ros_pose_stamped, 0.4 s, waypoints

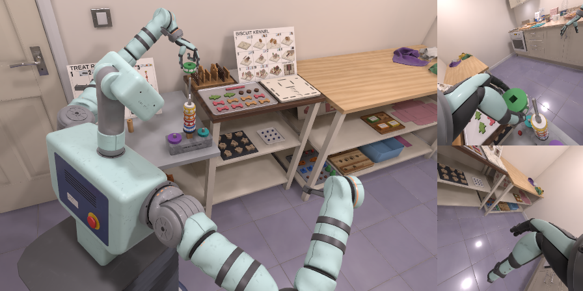R 430 -498 268, 0 0 -100, 100 0 0, 81, tips 13 -10 103, 18 89 104, 3 90 105. L 610 234 401, -29 -30 -91, -71 70 0, 31, tips 13 -10 105, 13 -69 105, 5 -38 53. Base. Camera -212 -526 942, 62 43 -65, 62 -78 8
right_pose: {position: {x: 0.4298, y: -0.4985, z: 0.2677}, orientation: {x: -0.707, y: -0.707, z: 0.000, w: 0.001}}
right_gripper: {position: 0.0806}
right_thumb: {thumb_x: 0.0126, thumb_y: -0.0104, thumb_z: 0.1033}
right_index: {index_x: 0.0178, index_y: 0.0890, index_z: 0.1043}
right_middle: {middle_x: 0.0034, middle_y: 0.0896, middle_z: 0.1053}
left_pose: {position: {x: 0.6096, y: 0.2342, z: 0.4010}, orientation: {x: 0.377, y: -0.901, z: 0.085, w: 0.198}}
left_gripper: {position: 0.0312}
left_thumb: {thumb_x: 0.0127, thumb_y: -0.0097, thumb_z: 0.1045}
left_index: {index_x: 0.0128, index_y: -0.0693, index_z: 0.1055}
left_middle: {middle_x: 0.0053, middle_y: -0.0377, middle_z: 0.0531}
base: {forward: 0.0000, left: 0.0000, turn_left: 0.000}

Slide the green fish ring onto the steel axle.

right_pose: {position: {x: 0.4301, y: -0.4990, z: 0.2674}, orientation: {x: -0.707, y: -0.707, z: 0.000, w: 0.001}}
right_thumb: {thumb_x: 0.0126, thumb_y: -0.0103, thumb_z: 0.1033}
left_pose: {position: {x: 0.5822, y: 0.2072, z: 0.3958}, orientation: {x: 0.376, y: -0.900, z: 0.090, w: 0.203}}
left_gripper: {position: 0.0161}
left_thumb: {thumb_x: 0.0129, thumb_y: -0.0210, thumb_z: 0.1036}
left_index: {index_x: 0.0136, index_y: -0.0584, index_z: 0.1047}
left_middle: {middle_x: 0.0053, middle_y: -0.0373, middle_z: 0.0533}
base: {forward: -0.0001, left: 0.0000, turn_left: 0.000}
